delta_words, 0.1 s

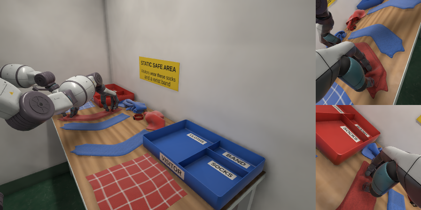R -329 453 1103, 0 100 0, 60 0 80, 25, tips 21 36 153, 30 78 155, 6 84 154. L -567 452 997, -1 100 0, -100 -1 4, 23, tips 21 -35 153, 30 -79 154, 5 -79 154. Base. Camera 477, 0 36 93, 100 -1 0

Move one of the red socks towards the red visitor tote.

R right 3 away 3 open 35t500479500i500522498m500509500 L left 3 away 1 open 29t500513500i500483500m501484500 B500500500
